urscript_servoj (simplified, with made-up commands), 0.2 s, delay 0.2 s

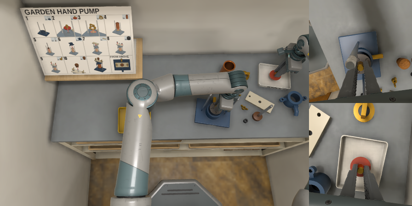R joints 95 41 -111 53 -77 78 -70, 752 -472 857, 0 0 -100, 98 -18 0, 17. L joints 94 0 -95 85 94 -85 -15, 562 -130 904, 0 0 -100, 98 -19 0, 17. Torso joints 651. Base. Camera 208 165 1916, 35 -1 -94, -2 -100 0
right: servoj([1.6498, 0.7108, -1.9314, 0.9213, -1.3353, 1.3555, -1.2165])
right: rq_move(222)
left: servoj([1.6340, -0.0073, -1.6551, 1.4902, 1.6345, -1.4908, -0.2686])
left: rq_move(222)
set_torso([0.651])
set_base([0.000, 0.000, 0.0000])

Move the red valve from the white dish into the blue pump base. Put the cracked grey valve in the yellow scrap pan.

right: servoj([1.6567, 0.7092, -1.9404, 0.9204, -1.3276, 1.3560, -1.2184])
right: rq_move(241)
left: servoj([1.6610, -0.0078, -1.6362, 1.4852, 1.6621, -1.5140, -0.2738])
left: rq_move(241)
set_torso([0.653])
